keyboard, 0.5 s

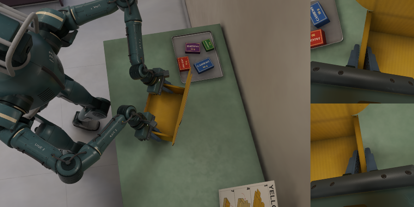R -8 1332 374, 59 76 -25, -23 -13 -96, 16. L 46 1326 596, 65 76 -3, -25 17 -95, 16. Base. Camera 2215, -2 93 37, 100 2 0

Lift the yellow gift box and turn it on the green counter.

R> a57 f45 s45 i1 e3 x4 L> a44 f54 s51 k1 e4 j1 x4
